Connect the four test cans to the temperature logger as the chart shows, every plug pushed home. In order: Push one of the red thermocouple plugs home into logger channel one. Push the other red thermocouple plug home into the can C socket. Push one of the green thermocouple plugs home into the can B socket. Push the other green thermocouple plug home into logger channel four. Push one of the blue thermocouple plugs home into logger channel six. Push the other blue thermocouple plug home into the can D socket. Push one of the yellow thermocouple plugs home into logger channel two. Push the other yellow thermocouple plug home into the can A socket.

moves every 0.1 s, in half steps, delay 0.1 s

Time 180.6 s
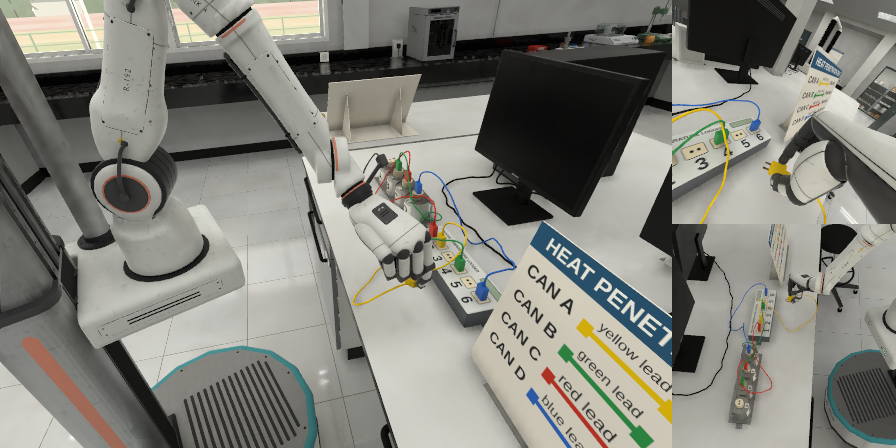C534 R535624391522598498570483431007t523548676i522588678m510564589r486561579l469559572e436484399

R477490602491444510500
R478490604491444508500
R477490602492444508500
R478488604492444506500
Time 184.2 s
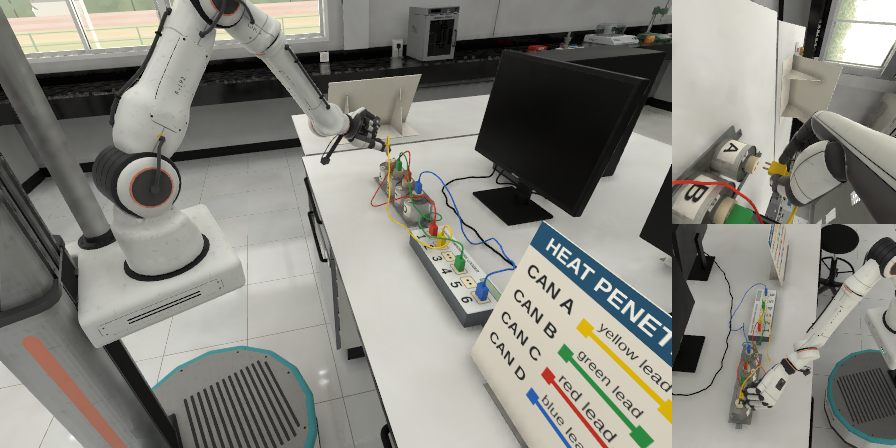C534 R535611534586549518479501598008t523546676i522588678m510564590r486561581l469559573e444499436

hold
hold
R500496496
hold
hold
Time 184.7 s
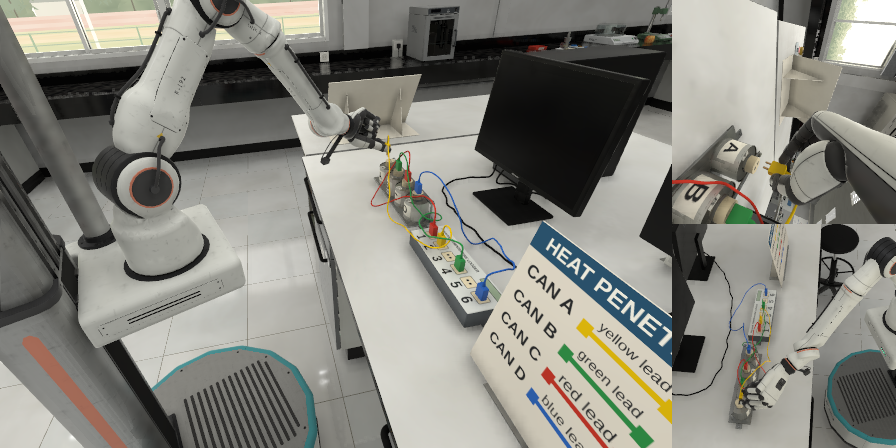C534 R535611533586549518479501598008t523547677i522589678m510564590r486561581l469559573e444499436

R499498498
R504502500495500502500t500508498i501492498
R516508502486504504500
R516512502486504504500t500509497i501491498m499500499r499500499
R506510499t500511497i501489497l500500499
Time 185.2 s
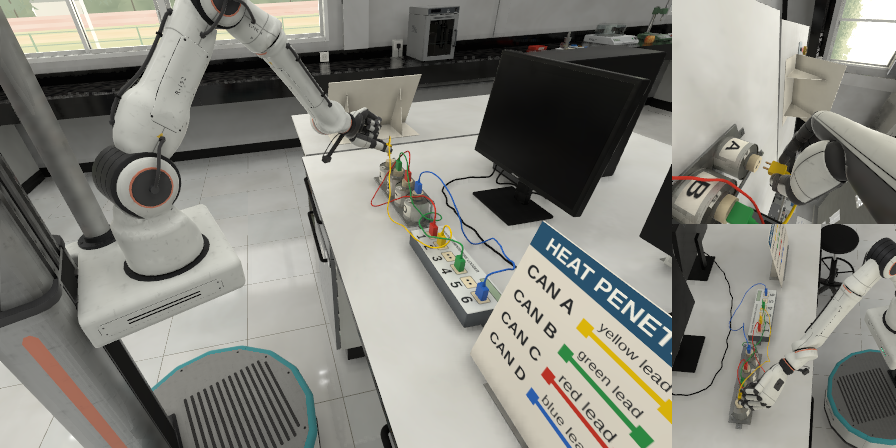C534 R538612534585551513481507598008t523547677i522588678m510564590r486561581l469559573e445500437

R501506497t501512497i502487497
R498506496t501510497i502489497r500501499
R499506498t500508498i501492498
R499506498
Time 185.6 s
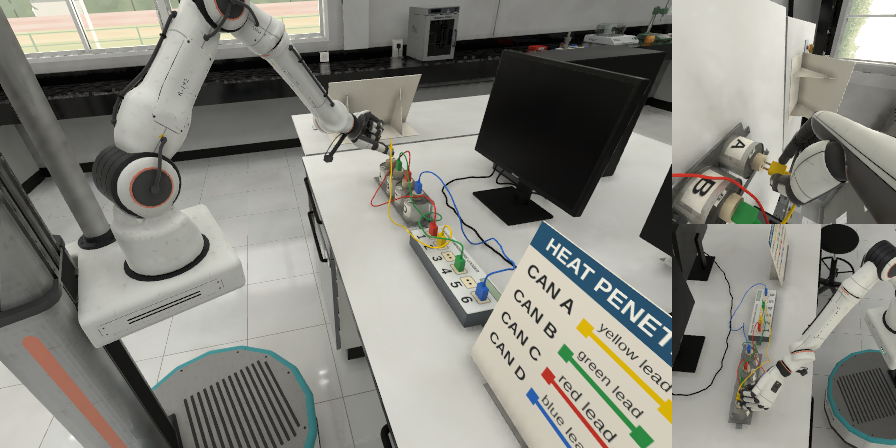C534 R538615534585552512481508598008t523547677i522588678m509564589r486561580l469559572e445501438

hold
R498500496
hold
hold
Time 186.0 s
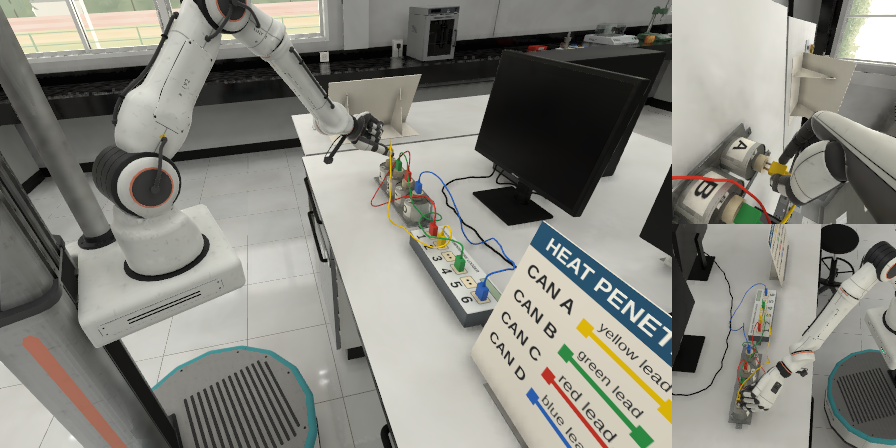C534 R538615534585552512481508598008t523547677i522588678m509564589r486561579l469559572e445502438

hold
R502500495
R501500493
R501502497t500509498i501491498
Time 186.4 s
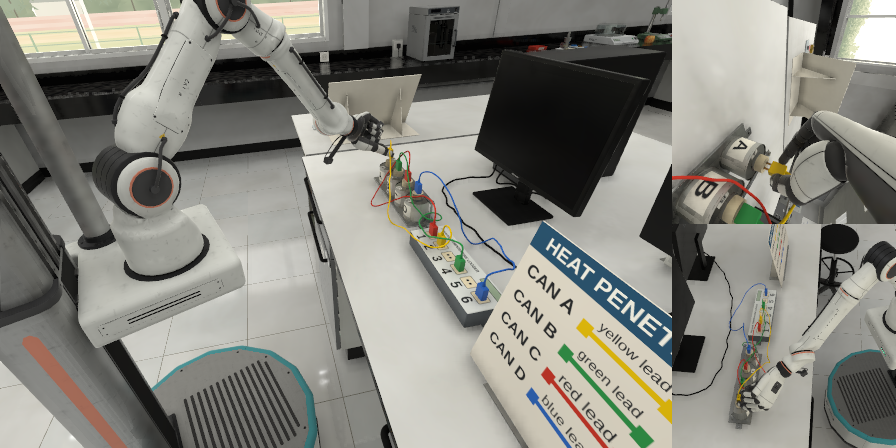C534 R538615534585552512481508598008t523547677i522588678m509564589r486561579l469559572e446502438

R499502503t500510497i501489497
R499502498t501512496i502487496
R500500491t501514496i502485496
R502502495t502515495i503484495
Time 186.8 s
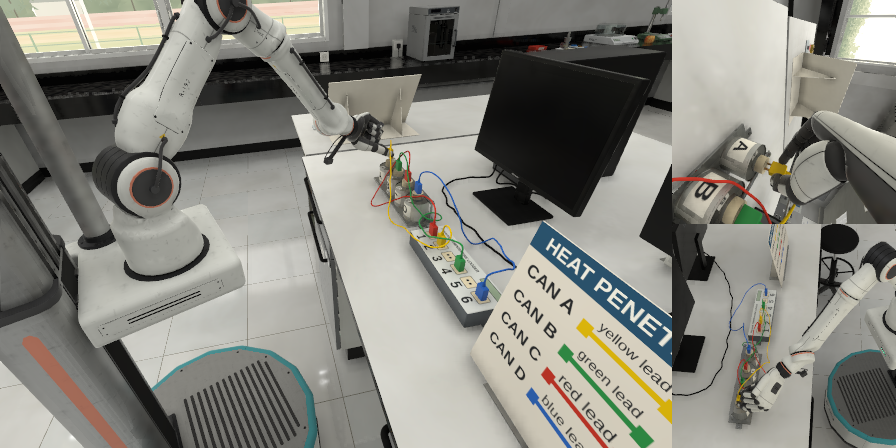C534 R538616534585552512481508598007t522547676i522588678m509564589r486561579l469559572e446502439

R501502502t501517495i503482495
R501502497
R500502491
R499504494i503482494
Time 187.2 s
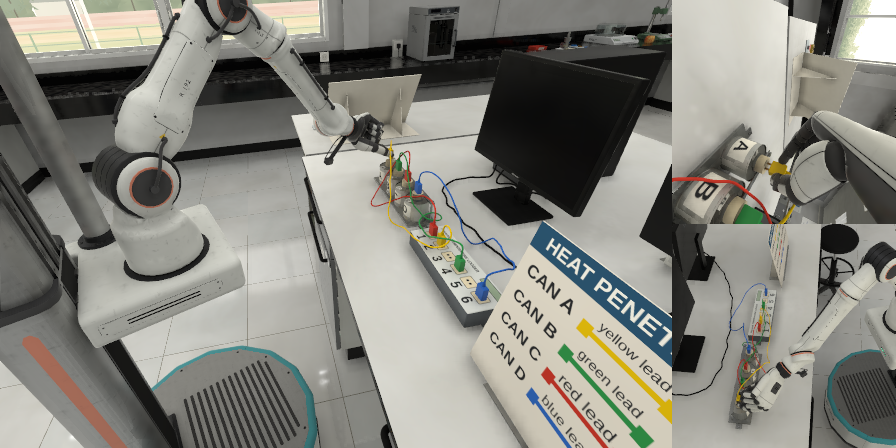C534 R538616534585552512481508598007t523548676i522588678m509564589r486561579l469559572e446502439

R498504501
R500504496
R502504490
R501504493
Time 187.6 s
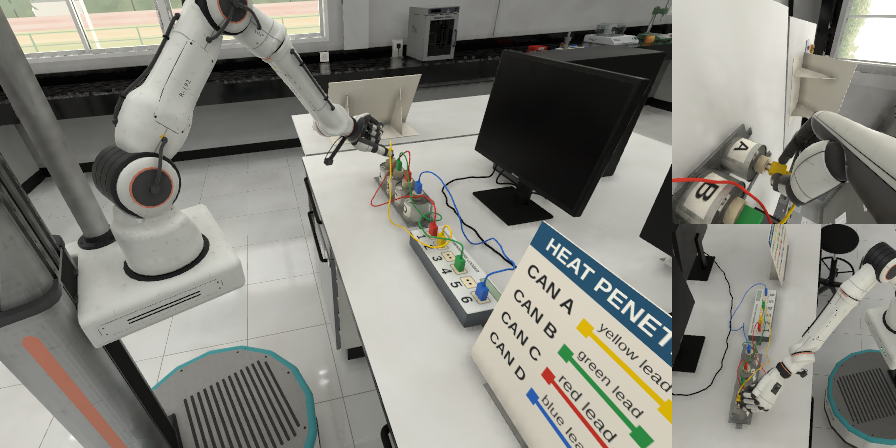C534 R538616534585552513481508598007t523548676i522588678m509564589r486561579l469559572e446502439

R499506498
hold
R499504494
R501500493
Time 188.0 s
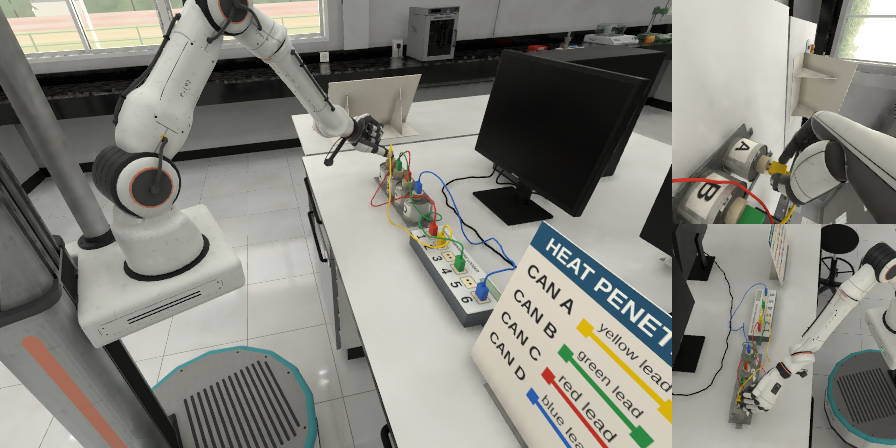C534 R538617534585552512481508598007t523548676i522588678m509564589r486561579l469559572e446503439

hold
hold
hold
hold
R501504497
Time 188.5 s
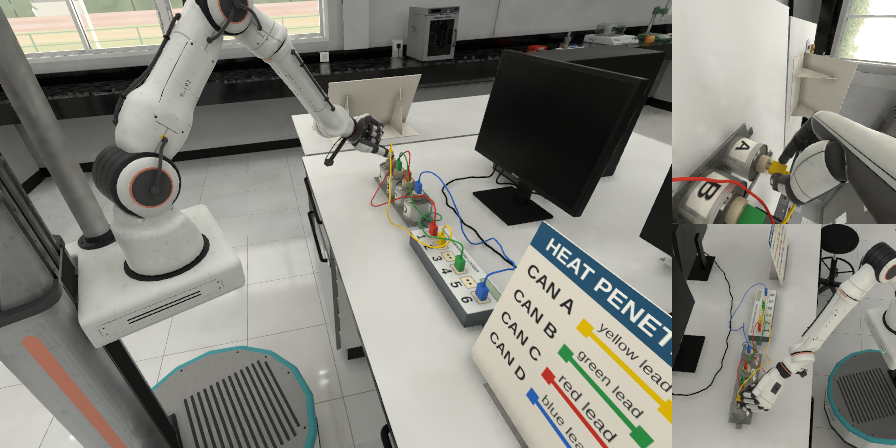C534 R538617534585552513481508598007t523548676i522588678m509564589r486561579l469559572e446502439

R500506500t501522493i503476492
R501506493t502523492i504475492
R503506488
R501508493i504475491
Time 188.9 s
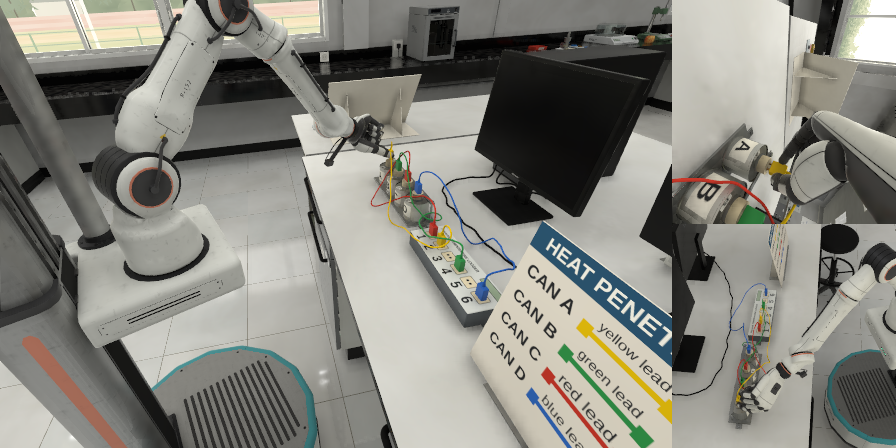C534 R539617534585552513481508598006t523549676i522589678m509564589r486561579l469559572e447503439

R501510497
R501510493
R501510488
R501512493
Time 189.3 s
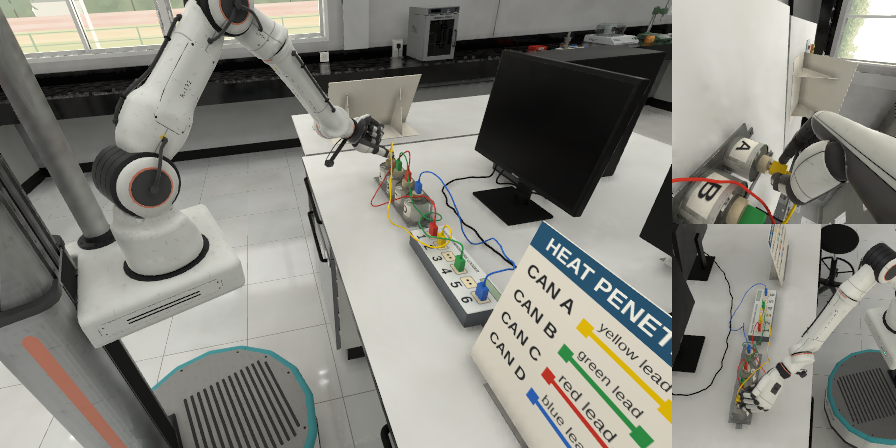C534 R539617534585551513481508598006t522549676i522588678m509564589r486561579l469559572e447503439

R501514497
R503514492
R503514486
R503516488
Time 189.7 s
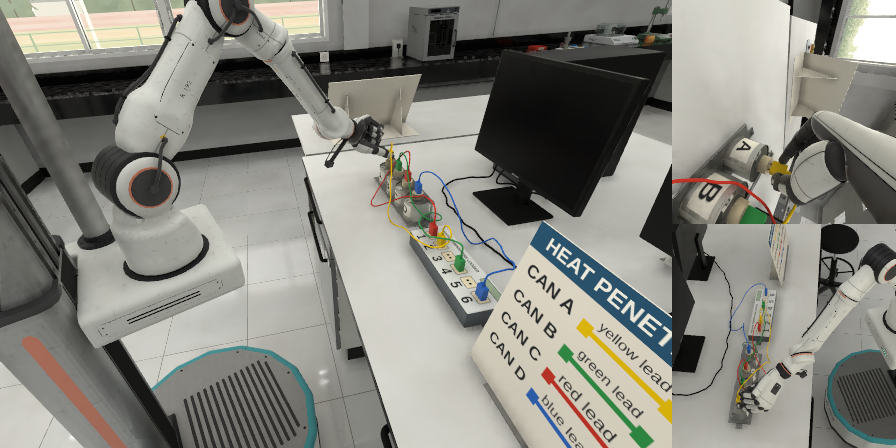C534 R539618534585551513481507598006t522549676i522589678m509564589r486561579l469559572e447503439

R504518494
R503520492
R503520488
hold
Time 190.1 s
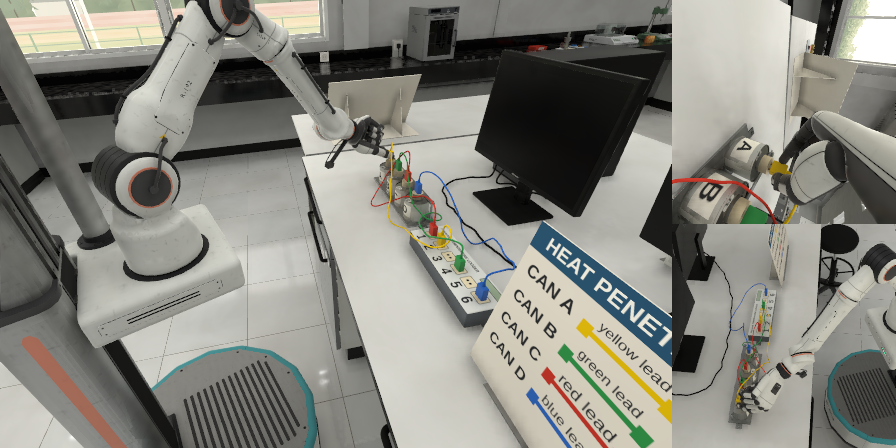C534 R539619534585551513480507598006t522549676i522589678m509564589r486561579l469559572e447504440

R504514489
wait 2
R502512490
R501504493
R499498498500500500500t502516495i503480494
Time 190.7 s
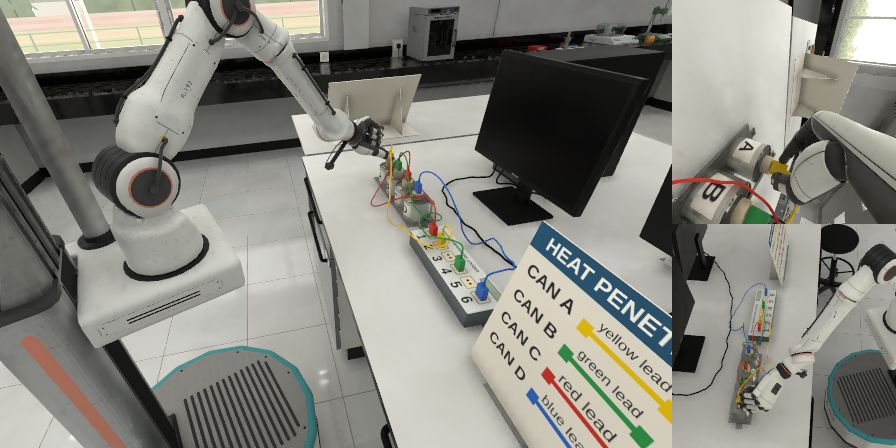C534 R538619533585551513480507598006t523549676i522589678m509564589r486561579l469559572e447503440

R499498498t500506498i501493498
Rt499500500i500501500
Rt500499500i500501500
Rt500498500i500502500
Rt500498500i500502500
Rt500494500i500504500m500499502r500499502l500499502
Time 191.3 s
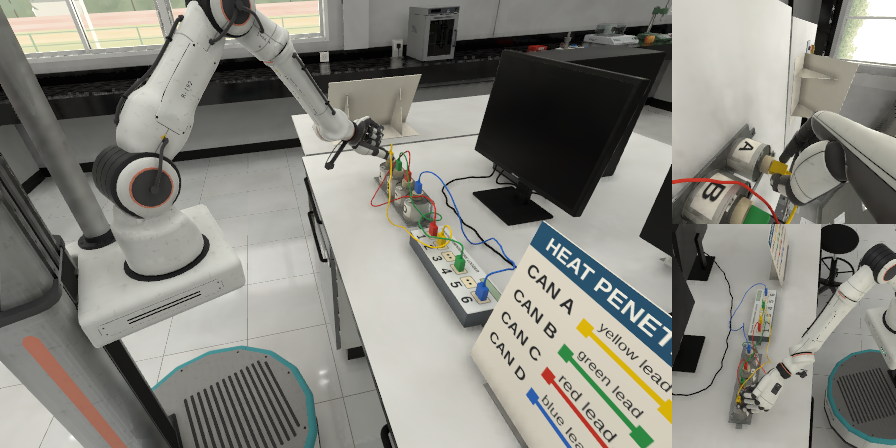C534 R539619533585551513480507598010t523547676i521592678m509564589r486561579l469559572e447503439

Rt499494500m500500503r500500505
Rt499495500i500501499m500499510r500499506l501497507
Ri500498500m500499506r500495507l501499504
R498496496t500498501m500497507r500497508l501498507
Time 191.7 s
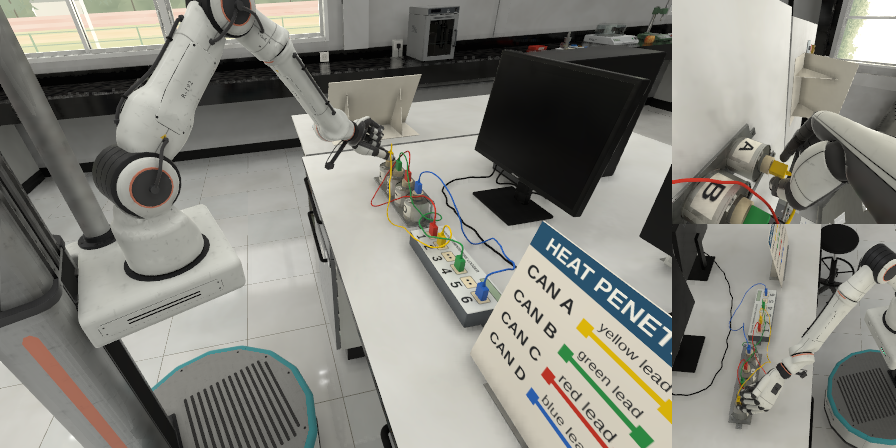C534 R539619533585551513480507598017t522541676i522595678m509562596r486560585l469557577e447503440

R489488494m500498506l501499506
R477478493t500496500i500502499r500501504
R460462489t500496500i500504500r500500502
R449452483m500501502r500500502l501500501
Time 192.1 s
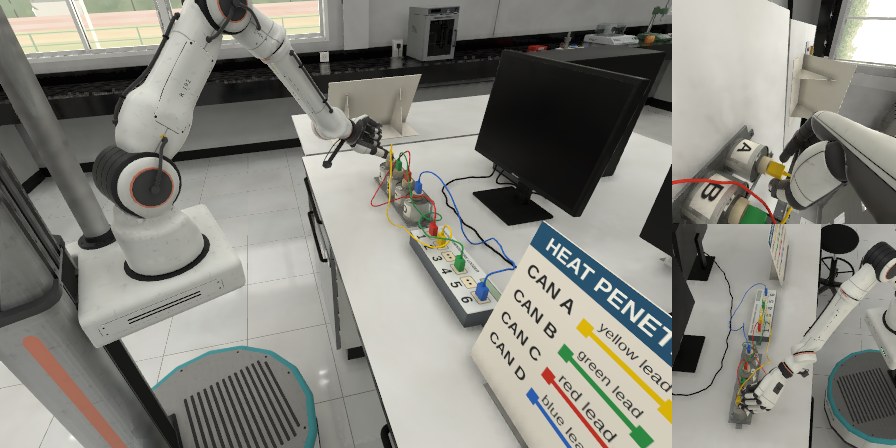C534 R535616533585551514480507598019t522538677i522595678m509560603r486557592l470555584e443499437

R440444483m500501502
R437442482498498501500m500501502
R441444480499496498500m500501502
R451452482
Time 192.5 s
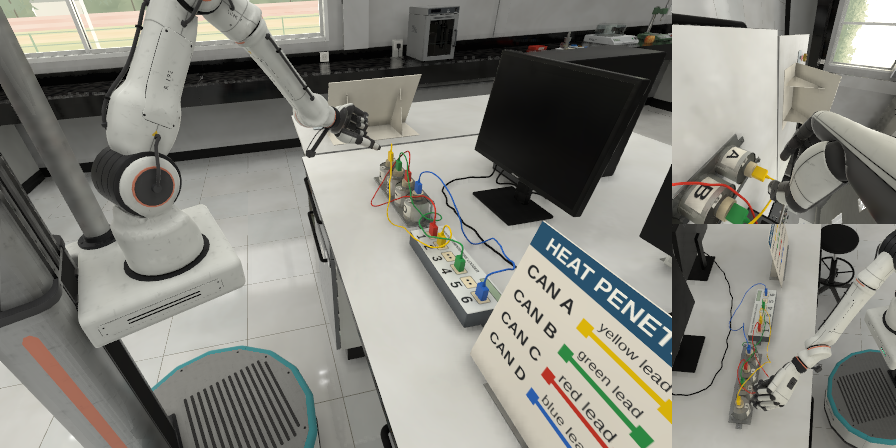C534 R522604530585551515479507597023t522535677i522599679m509561605r486557594l470555584e432490428

R461462485502498499500
R467470488
R479480492502498499500
R487486495
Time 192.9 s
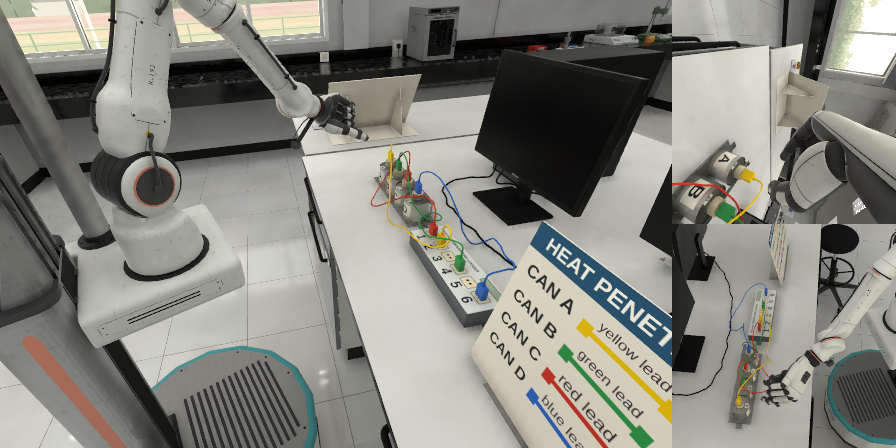C534 R513596527585550517477506597023t522535677i522599679m509561606r486557594l470555584e427486422

R494492496
hold
hold
hold
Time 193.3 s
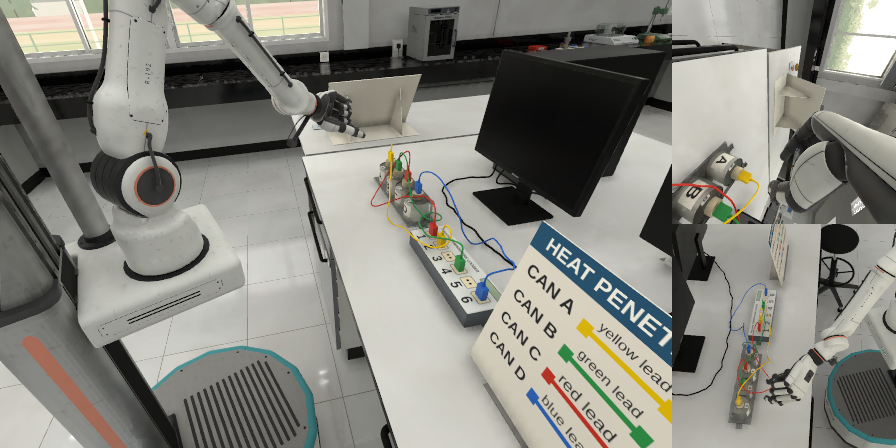C534 R512595527585549518476506597023t522535677i522599679m509561606r486557594l470555584e426486421

R464498487t500495500i500504500
R429498478t500490500i500509500
R414496474
R417498475t500495500
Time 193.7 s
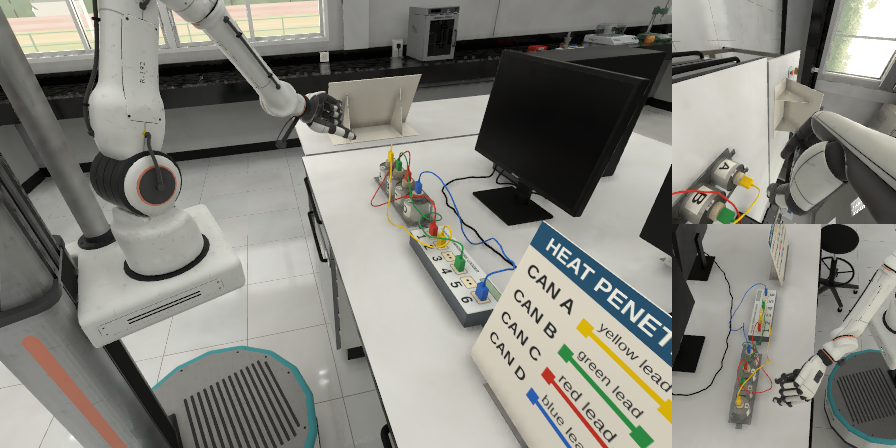C534 R500595524585549518476506597036t521527677i522606679m509561606r486557594l470555584e420483417

R420500476500500500500
R418500477
R421498478
R429498478
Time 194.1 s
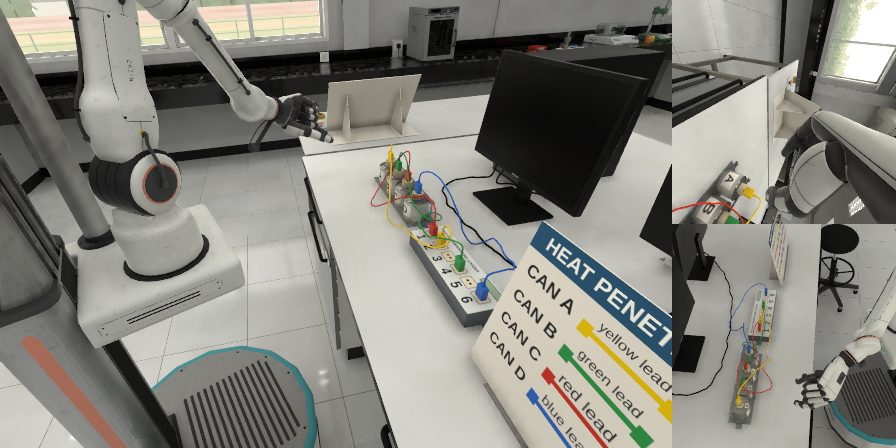C534 R484595520585549518476505597038t521526677i522607679m509561606r486557594l470555584e415481412

R454500485
R482500493
R496500495
hold
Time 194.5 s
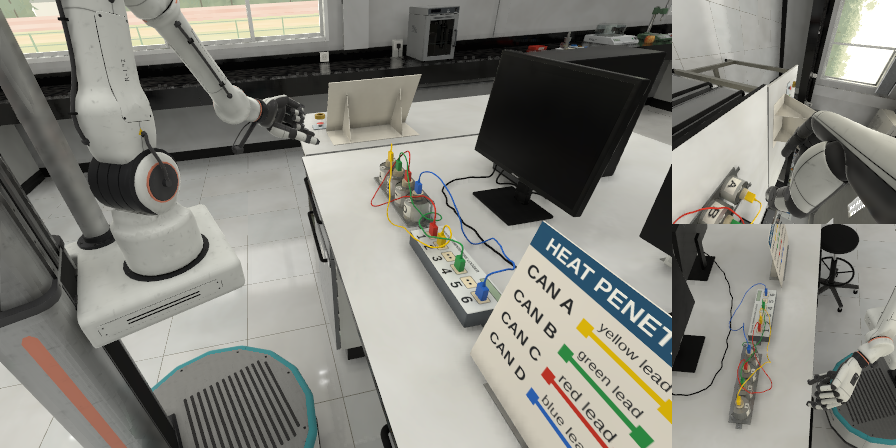C534 R476595518585549518476506597038t521526677i522607679m509561606r486557594l470555584e412480408

hold
hold
hold
hold
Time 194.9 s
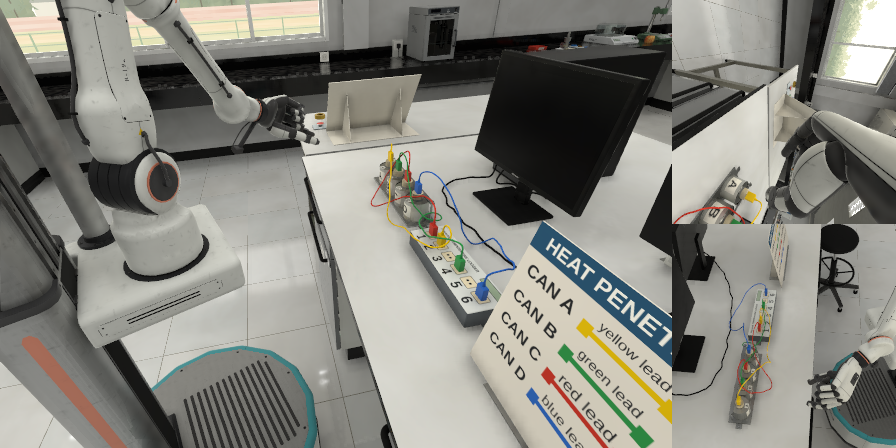C534 R476595518585549518476506597038t521526677i522607679m509561606r486557594l470555584e412480408

hold
hold
hold
hold
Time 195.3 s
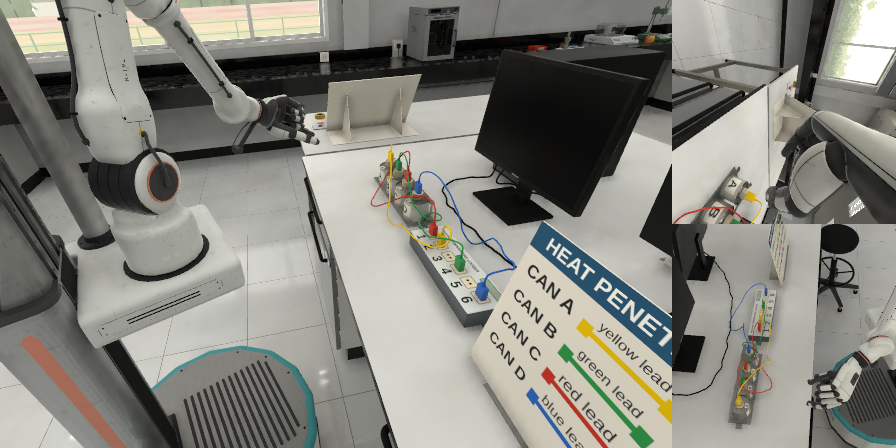C534 R476595518585549518476506597038t521526677i522607679m509561606r486557594l470555584e412480408

done
